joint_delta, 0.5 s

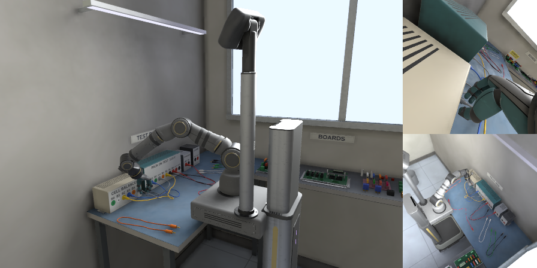R joints -15 55 11 73 -39 76 147, 527 90 47, 10 3 -99, -25 -97 -6, 19, tips 13 24 104, 18 55 105, 3 55 105. Torso joints 577. Base. Camera -379 997 625, 51 -83 -22, -86 -51 -2

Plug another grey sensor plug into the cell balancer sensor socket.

R502501501497504503500490t500505500i500496500m500494500 B500500500
